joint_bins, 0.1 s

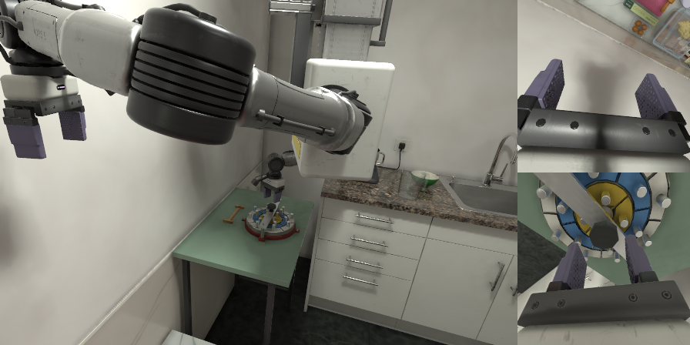R joints -51 32 16 126 33 -78 143, 125 -418 974, 0 0 -100, 69 -72 0, 52. L joints 114 57 -101 95 104 -98 38, 525 358 1427, 0 0 -100, 0 100 0, 94. Torso joints 604. Base. Camera 183 814 1572, 1 -93 -36, -100 -3 6

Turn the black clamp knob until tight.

132 128 134 140 132 112 131 141 128 128 128 128 128 128 128 255 128 128 128 128
